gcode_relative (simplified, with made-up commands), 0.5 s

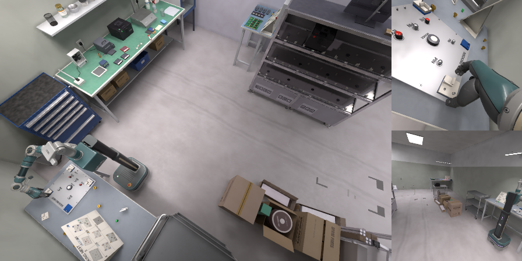R 528 -284 913, -2 0 -100, 0 100 0, 76, tips 15 1 125, 24 92 125, 7 92 125, -10 40 65, -22 39 59. Base. Camera -134 1008 2585, -36 -21 -91, -52 85 1

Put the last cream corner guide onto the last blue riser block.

G91 G1 X59.5 Y64.9 Z32.5 A-0.4 B-0.7 C-15.3 S75.9
